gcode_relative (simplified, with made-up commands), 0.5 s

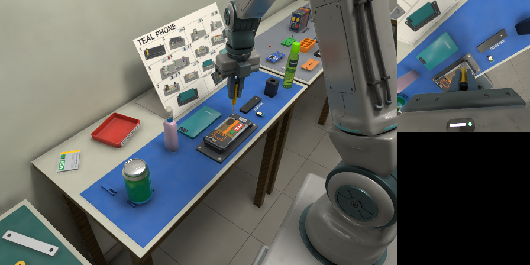R 438 -242 851, 0 1 -100, -58 -81 -1, 14. Base. Camera 120 431 1359, 41 -62 -67, -84 -55 0

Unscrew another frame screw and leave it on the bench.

G91 G1 X-0.1 Y1.0 Z0.1 A-0.2 B-0.5 C64.2 S0.0
